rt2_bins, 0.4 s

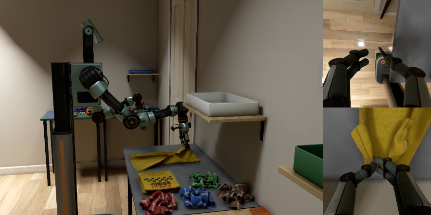R 626 -153 870, 13 5 -99, -11 99 3, 0, tips 0 -9 145, 12 3 146, -12 3 147. L 421 263 876, 18 -7 -98, 0 -100 7, 35, tips 0 27 145, 12 -26 146, -12 -25 146. Base. Camera 136 -1798 1413, 20 96 -18, 98 -20 1

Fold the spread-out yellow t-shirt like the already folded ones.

0 127 155 117 133 134 160 255 128 128 128 128 128 128 128 128 128 128 128 128 128 128 128 183 128 128 128 128 128 128 128 128 128 128 128 128
